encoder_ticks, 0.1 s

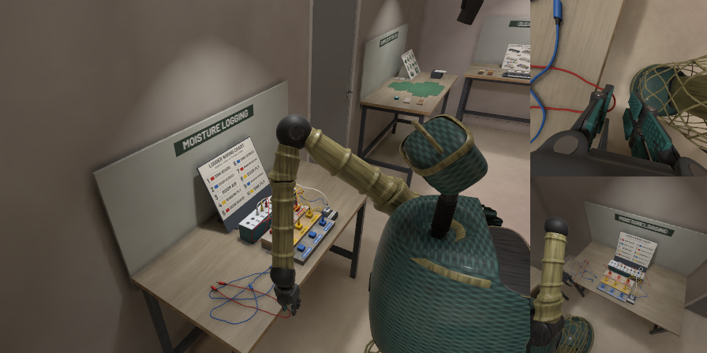R joints 128 -3 32 129 -71 -36 19, 469 -28 51, -6 -23 -97, -97 24 0, 28. Torso joints 732. Base. Camera 228 808 1166, 31 -80 -52, -94 -33 -5
3506,2011,2415,3510,1243,1643,2260,28,732,0,0,2048

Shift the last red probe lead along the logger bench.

3481,1992,2397,3497,1227,1652,2298,18,732,0,0,2048
